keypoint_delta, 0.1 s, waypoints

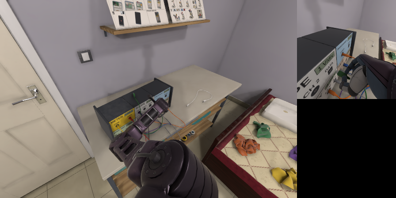R 45 558 586, -46 83 33, 70 10 70, 3, tips 16 27 91, 15 47 93, 6 37 53, -8 36 47, -18 35 43. Base. Head -66 39. Camera 1501, 0 63 78, 100 0 0

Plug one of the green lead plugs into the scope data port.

R496505504503500504497499497t501512493i503489493m500500500r500500500l500501500 B500500500 E501500
